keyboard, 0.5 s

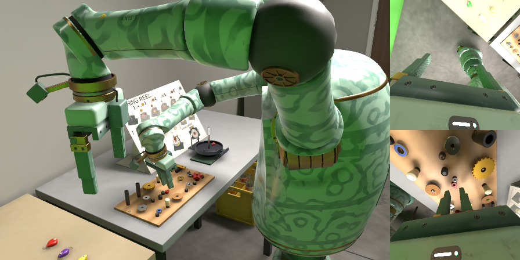R -120 621 1042, 17 97 17, -70 0 71, 22. L -158 270 510, 0 100 0, 17 0 99, 110. Base. Camera 670, -1 38 92, 100 4 0

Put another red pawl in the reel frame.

R> f10 q2
